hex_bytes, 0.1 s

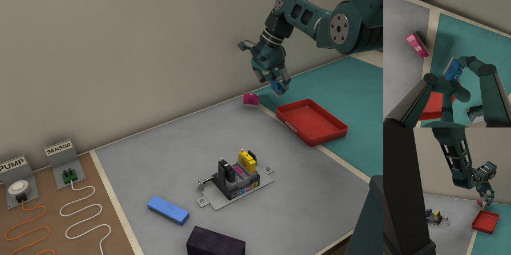R 208 473 839, 19 96 21, 95 -24 21, 47, tips 0 30 106, 28 16 157, -29 17 157. Base. Camera 541, -4 59 81, 100 7 0

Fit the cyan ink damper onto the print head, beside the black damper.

805802802800800800C7A800800800800800800800800800800800800
